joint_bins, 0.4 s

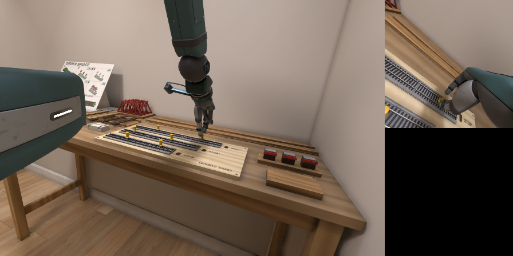R joints -58 42 110 -12 -1, 354 500 53, 3 4 -100, 52 85 5, 8, tips 15 31 124, 16 63 126, 7 43 73. Torso joints 642. Base. Camera 280 -81 226, 6 96 -27, 100 -4 8

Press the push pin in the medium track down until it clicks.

128 123 129 132 128 19 128 128 128 128 128 128 128 128 128 128 128 128 128
